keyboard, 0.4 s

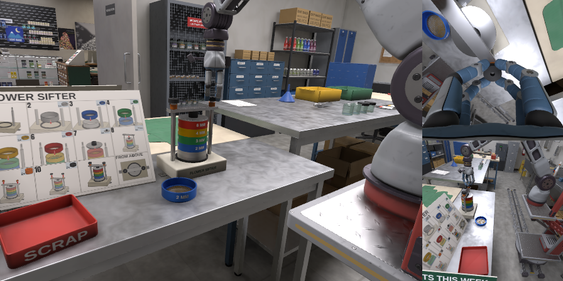R 11 130 934, 0 100 1, -5 -1 100, 8, tips 19 -12 145, 18 12 145, -18 12 145, -18 -12 145. Base. Camera 382, 2 29 96, 100 -6 0

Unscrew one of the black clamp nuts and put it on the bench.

> d1 q51 x8
